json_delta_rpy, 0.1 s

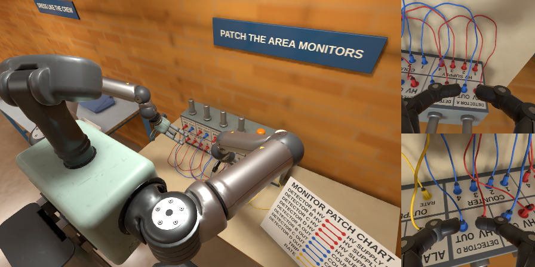R 612 -35 204, 55 17 -82, -5 98 17, 17, tips 0 -19 129, 23 102 129, 0 16 131, -23 102 129. L 519 271 292, 37 4 -93, -10 100 0, 16, tips 0 18 129, 23 -100 131, 0 -16 130, -23 -103 129. Base. Camera -29 -425 1071, 56 48 -68, 59 -80 -9

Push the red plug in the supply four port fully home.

{"right": {"position": {"x": -9.3, "y": 1.1, "z": -2.9}}}
